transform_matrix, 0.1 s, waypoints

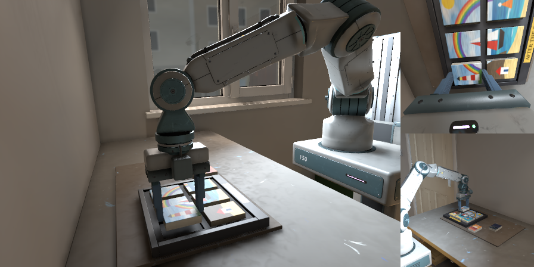R 672 172 56, 0 -1 -100, -100 -2 0, 67. Base. Camera 757 583 291, -30 -93 -21, -95 32 -5
matrix: 0.017 -1.000 0.001 0.672 -1.000 -0.017 -0.009 0.172 0.009 -0.001 -1.000 0.056; gripper: 0.067
base: 0.000 0.000 0.000

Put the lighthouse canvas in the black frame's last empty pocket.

matrix: 0.023 -1.000 0.001 0.672 -1.000 -0.023 -0.009 0.174 0.009 -0.001 -1.000 0.048; gripper: 0.064
